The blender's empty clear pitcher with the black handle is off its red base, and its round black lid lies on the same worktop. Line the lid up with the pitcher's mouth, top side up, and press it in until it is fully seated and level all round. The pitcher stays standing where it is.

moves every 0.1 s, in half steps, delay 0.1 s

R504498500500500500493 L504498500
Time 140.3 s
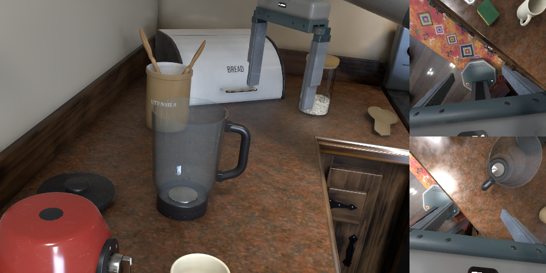C523 R540567455500600500441500581128e574515532 L587560349500600500441500581128e630495276

R494496498500502500500
R480494498500504500493
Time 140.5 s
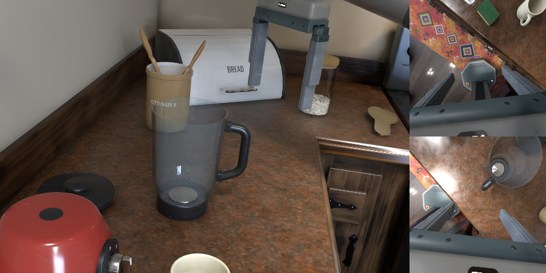C523 R540567455500600500441500581121e574515532 L587560349500600500441500581128e630495276

R452488495500508500500
R424484494500510500493
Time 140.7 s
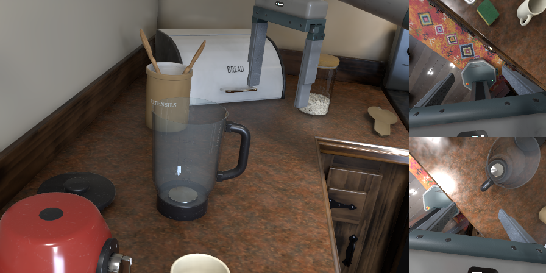C523 R538566455500600500442500582115e573515531 L587560349500600500441500581128e630495276

R414484492500510500500
R424486494
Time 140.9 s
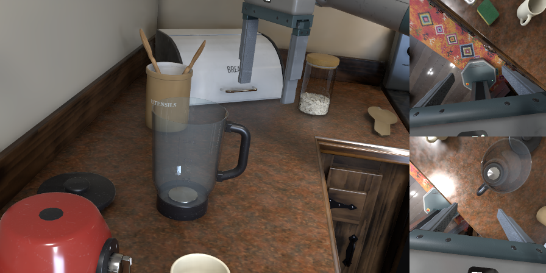C523 R532565455500600500444501583108e569520529 L587560349500600500441500581128e630495276

R440488495500506502500e445564455
R450488497502506502500e459536463 Le498500502
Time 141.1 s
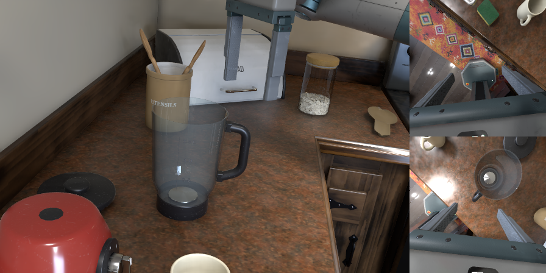C523 R525564454501600499446501584108e563527525 L586560349500600500441500581128e630495276

R454488497e467514471
R454488495502504502494e471502473 Le500498500
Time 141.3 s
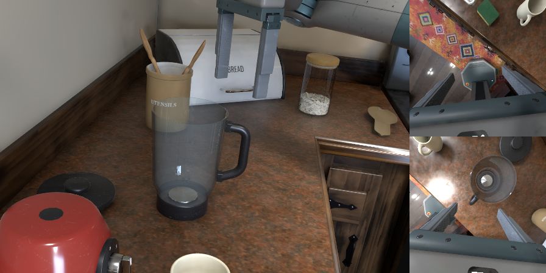C523 R521563454501600500448501585108e560531522 L587560349500600500441500581128e630495276

R446488495500506502500e469496473
R436486496500506502500e469490469 Le500500502
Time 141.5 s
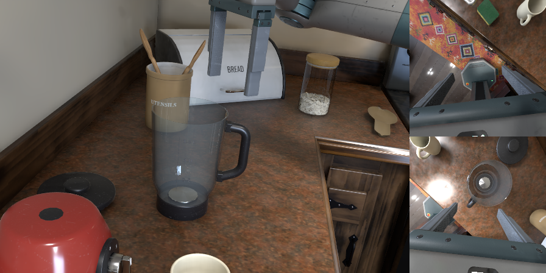C523 R517563454500600500448500586102e558531520 L587560349500600500441500581128e630495276

R428484494500508502500e467486465 Le500500502
R424482494500508502493e465482461 Le496508502
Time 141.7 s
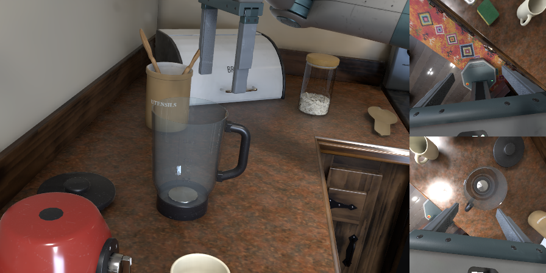C523 R512562454500600500450500587102e556531518 L587560349500600500441500581128e630495276

R404478492500512502500e457480447
R384476491500514502493e448476433
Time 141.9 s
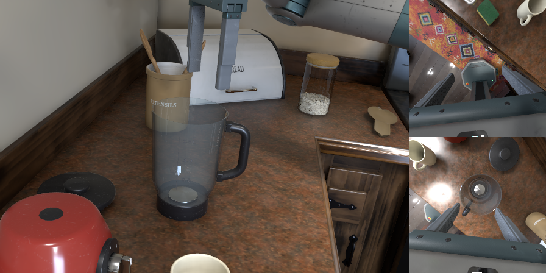C523 R505561453501600500452501588095e553530515 L587560349500600500441500581128e631495276

R366480489500516502500e440474419
R358486490502516502494e440468411
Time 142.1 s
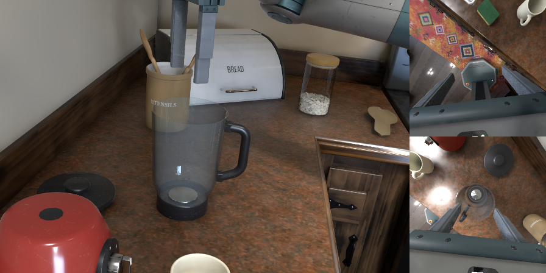C523 R496559452501600499456501590088e549528511 L587560349500600500441500581128e630495276

R356502490502518502500e444464407
R358520490502518504494e444466403
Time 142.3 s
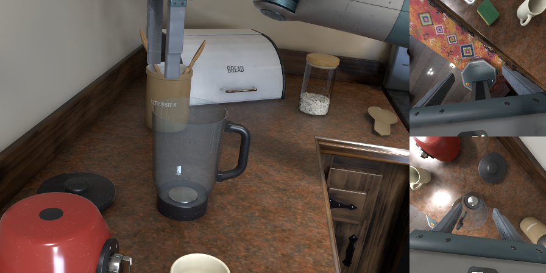C523 R484558451501600499460501591082e544526504 L587560349500600500441500581128e630495276

R368546491502518504500
R382572493500518504500
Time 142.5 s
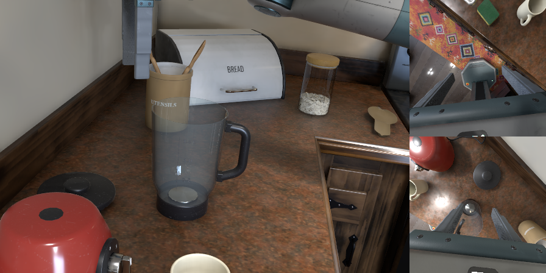C523 R473560451502600500464501593076e540523497 L587560349500600500441500581128e630495276

R402602494500518504500 L504500500
R422622496500518504500
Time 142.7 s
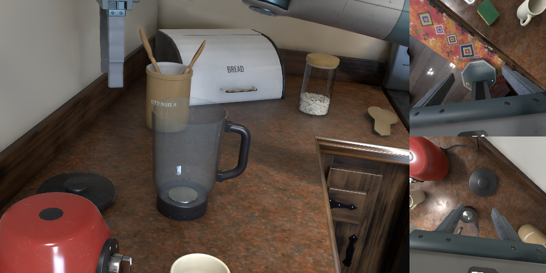C523 R463566450502600500469501595076e536522489 L587560349500600500441500581128e630495276

R444636497502516504500
R460644497502516504500
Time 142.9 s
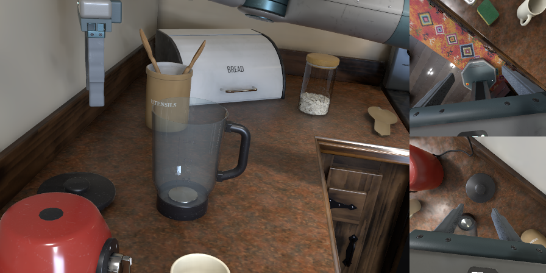C523 R457576450501600500474501596076e534524484 L587560349500600500441500581128e630495276

R472646497500516502500
R480642496500516502500
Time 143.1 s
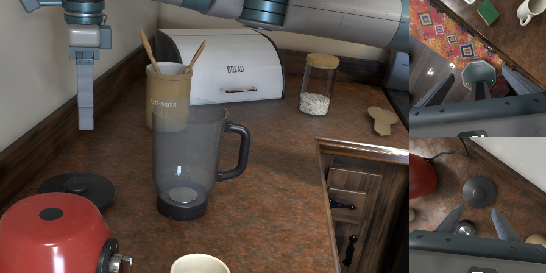C523 R453587450501600500478500597076e532528481 L587560349500600500441500581128e630495276

R484628498500514502500
R488610500500512502500
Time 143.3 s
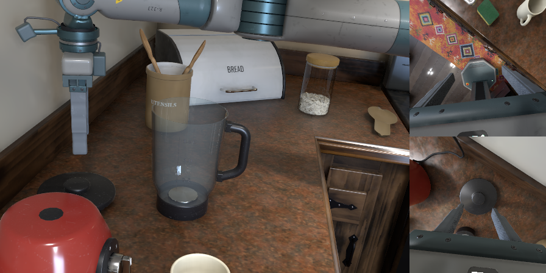C523 R451599449501600500482500598076e532533479 L587560349500600500441500581128e630495276

R492584500500512502500
R494560498500510502500
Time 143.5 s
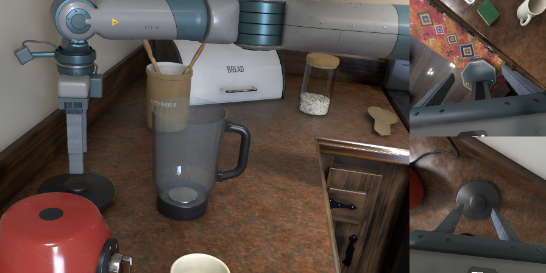C523 R450608449501600500485500599076e531537477 L587560349500600500441500581128e630495276

R498534500
R500516500
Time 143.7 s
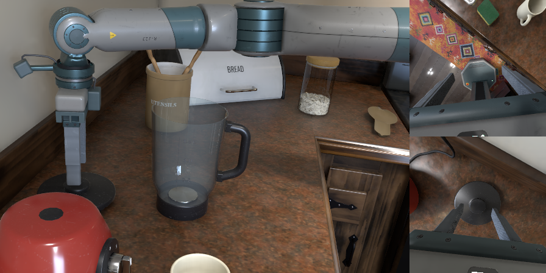C523 R449613449500600500488500599076e531540476 L587560349500600500441500581128e630495276

hold
hold
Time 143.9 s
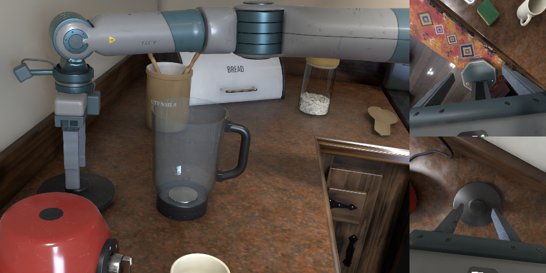C523 R449614449500600500489500599076e531541475 L587560349500600500441500581128e630495276

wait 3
R506494498
R508492498
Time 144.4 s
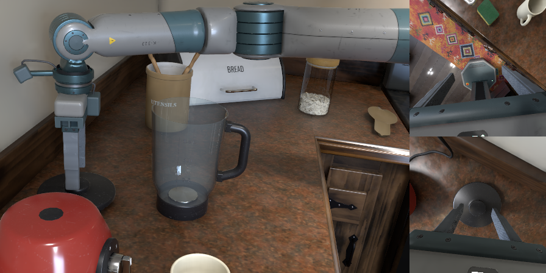C523 R449614449500600500489500599076e531541475 L587560349500600500441500581128e630495276

hold
hold
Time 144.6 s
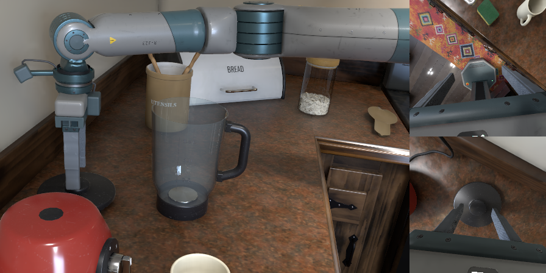C523 R449614449500600500489500599076e531541475 L587560349500600500441500581128e630495276

R506496500
hold
hold
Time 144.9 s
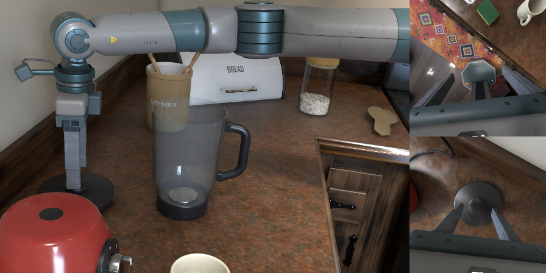C523 R450614449500600500489500599076e531541476 L587560349500600500441500581128e630495276

hold
R504510500
R504522502500500500488
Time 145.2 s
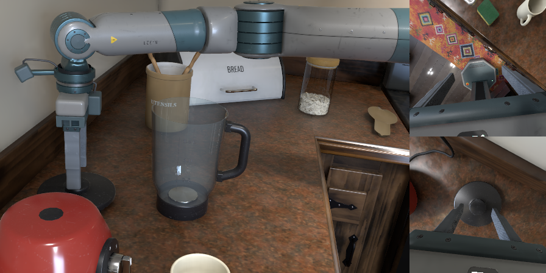C523 R450614449500600500489500599076e531541476 L587560349500600500441500581128e630495276

R504532500
R504530500
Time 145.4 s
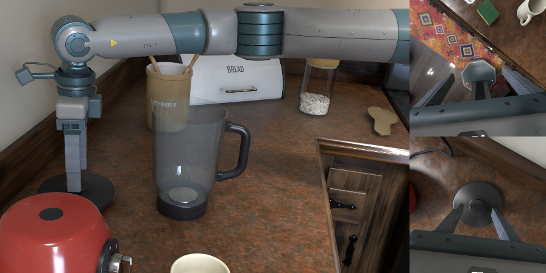C523 R450616449500600500489500599064e531541476 L587560349500600500441500581128e630495276

R504522500
hold
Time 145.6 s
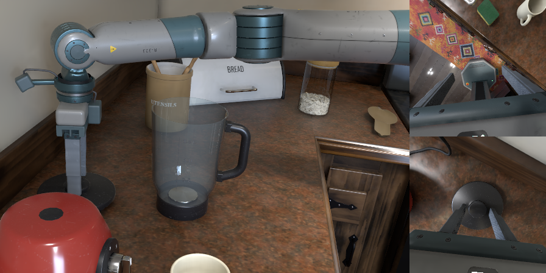C523 R450619449500600500489500599064e531542475 L587560349500600500441500581128e630495276

hold
hold
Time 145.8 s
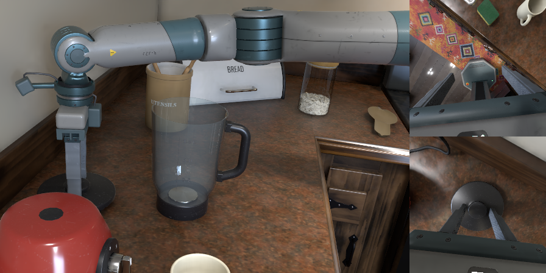C523 R450620449500600500489500599064e531543475 L587560349500600500441500581128e630495276

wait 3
R504496498500500500460
R504496500500500500460
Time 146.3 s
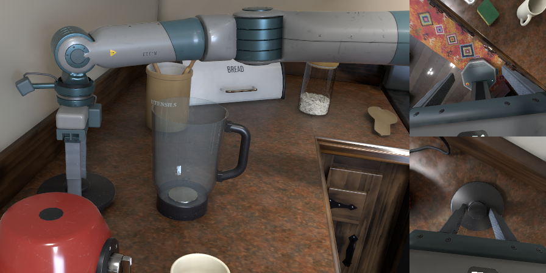C523 R450620449500600500489500599064e531543475 L587560349500600500441500581128e630495276

R504496500500500500460
R504496500500500500490
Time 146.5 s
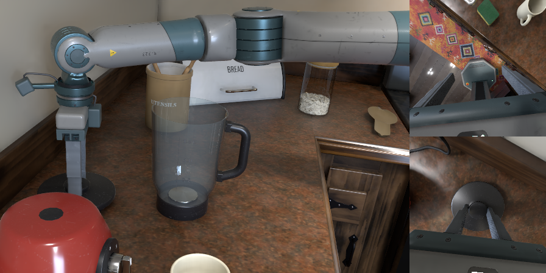C523 R450620449500600500489500599050e531543475 L587560349500600500441500581128e630495276

R504496500500500500490
R504496500500500502490
hold
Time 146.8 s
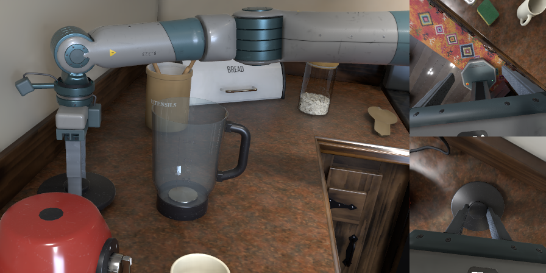C523 R450620449500600500489500599050e531543475 L587560349500600500441500581128e630495276

hold
hold
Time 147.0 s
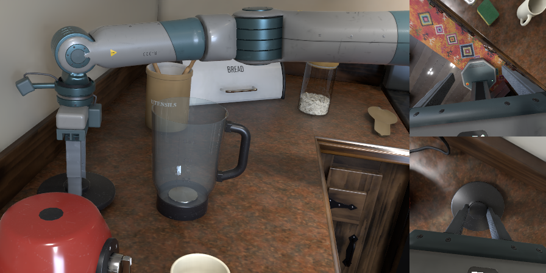C523 R449620449500600500489500599050e531543475 L587560349500600500441500581128e630495276

R504496498500500500500
hold
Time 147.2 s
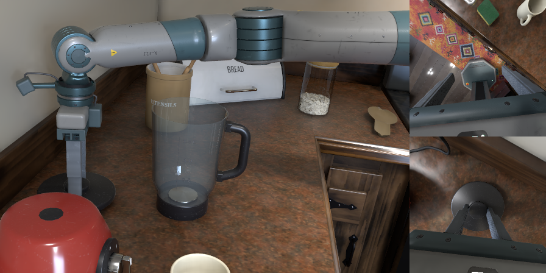C523 R450620449500600500489500599050e531543475 L587560349500600500441500581128e630495276

hold
hold
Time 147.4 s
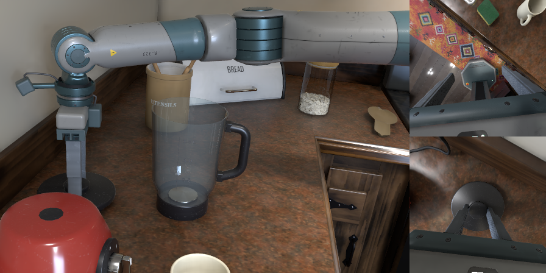C523 R450620449500600500489500599050e531543475 L587560349500600500441500581128e630495276

hold
R504482500
R504464500
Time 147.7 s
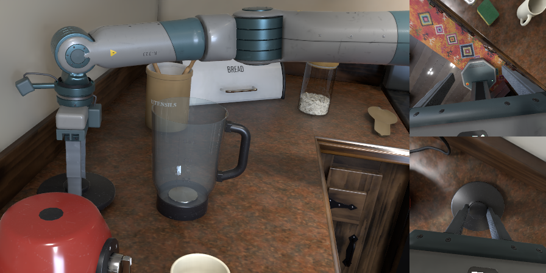C523 R449620449500600500489500599050e531543475 L587560349500600500441500581128e630495276

R504434500
R506408500
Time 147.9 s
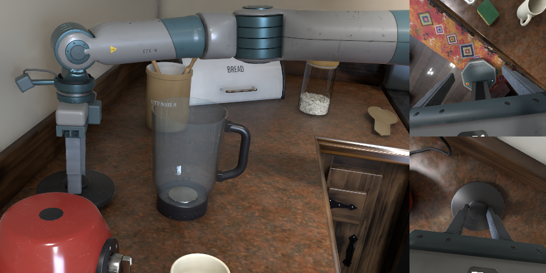C523 R449617449500600500489500599050e531543476 L587560349500600500441500581128e630495276

R506384502
R506366502
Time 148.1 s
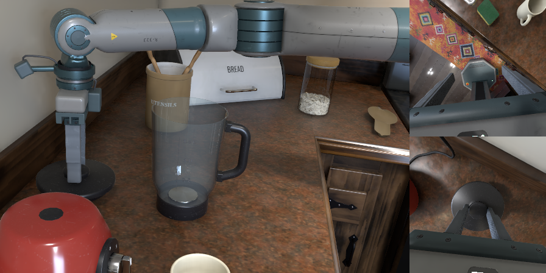C523 R449610449500600500489500599050e531540476 L587560349500600500441500581128e630495276

R504356500
R506352498
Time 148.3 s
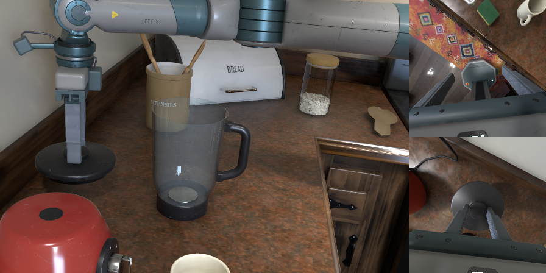C523 R450600449500600500489500599050e531536477 L587560349500600500441500581128e630495276

R510352498
R518354500
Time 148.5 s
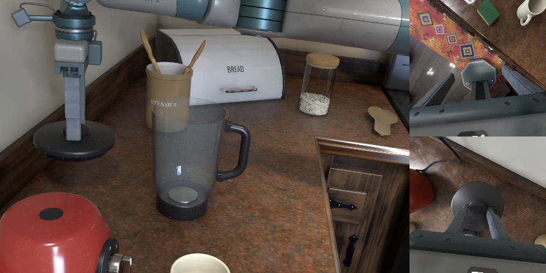C523 R449588449500600500489500599050e531531477 L587560349500600500441500581128e630495276

R536358501
R556366503
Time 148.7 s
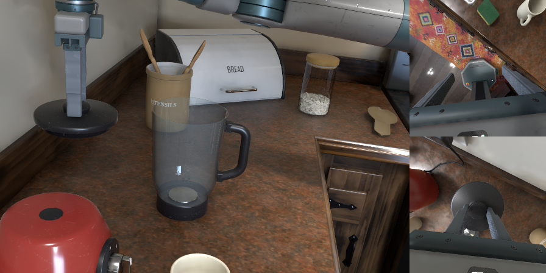C523 R451577449500600500489500599050e531526476 L587560349500600500441500581128e630495276

R584384506
R606404505e534470577
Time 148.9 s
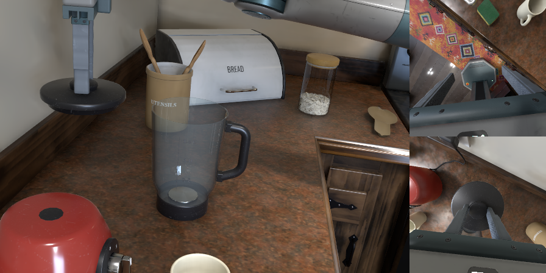C523 R455566449499600501489499599050e532522479 L587560349500600500441500581128e630495276

R626434507e546480595
R640460505
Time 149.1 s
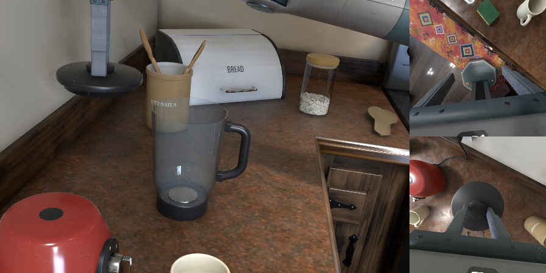C523 R463559450499600501489499599050e534519485 L587560349500600500441500581128e630495276

R648482504
R648496504
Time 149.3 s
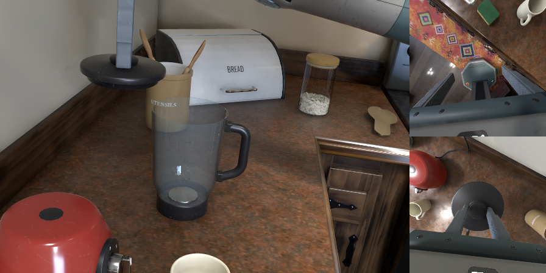C523 R473556450498600501489499599050e539518494 L587560349500600500441500581128e630495276

R638510505
R622524503
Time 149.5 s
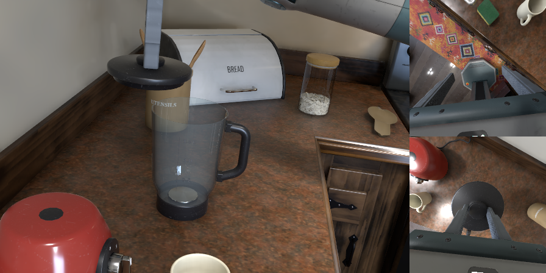C523 R485555451498600501489499599050e543520502 L587560349500600500441500581128e630495276

R596536502
R572544500
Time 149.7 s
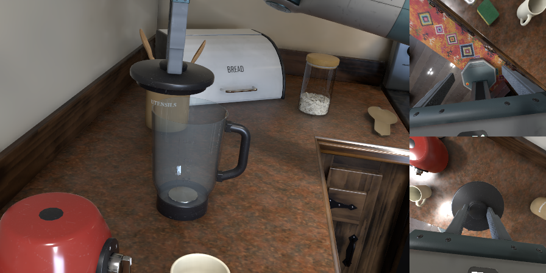C523 R494557451498600501489499599050e547522508 L587560349500600500441500581128e630496276

R544544499
R526538499
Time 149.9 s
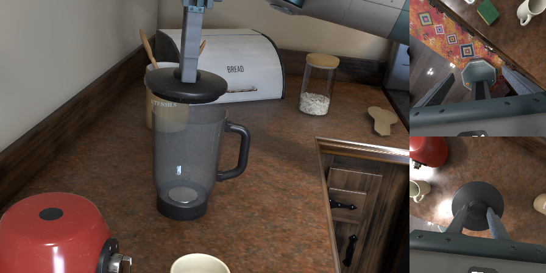C523 R499561451499600501489499599050e550523511 L587560349500600500441500581128e630496276

R514524500
hold
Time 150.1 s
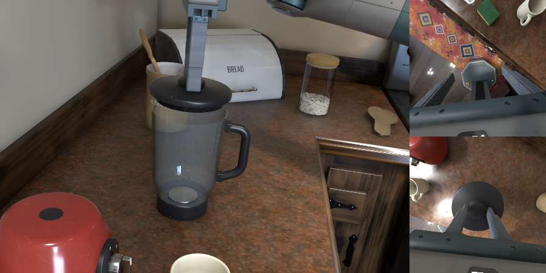C523 R501564451500600500489499599050e551525513 L587560349500600500441500581128e630496276

hold
hold
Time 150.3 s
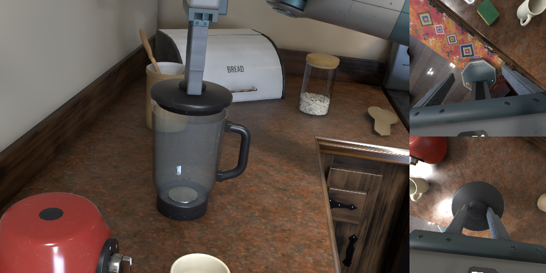C523 R501565451500600500489500599050e552525514 L587560349500600500441500581128e630496276

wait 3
R502498500
hold
hold
R502500498
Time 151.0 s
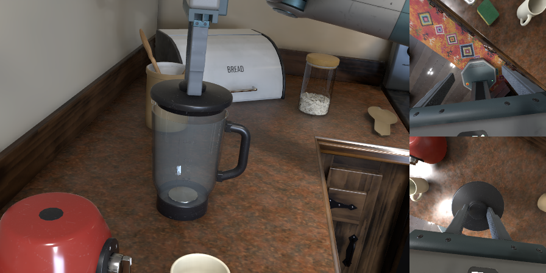C523 R501566451500600500489500599050e552525514 L587560349500600500441500581128e630496276

R502504498
R502508498
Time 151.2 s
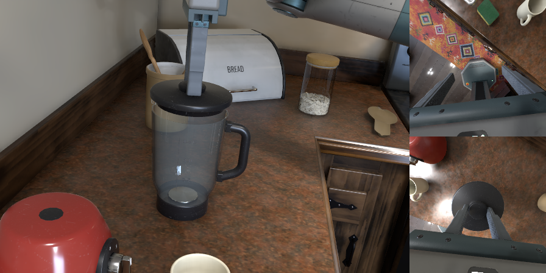C523 R501566451500600500489500599050e552525514 L587560349500600500441500581128e630496276

R504510498
R504512500
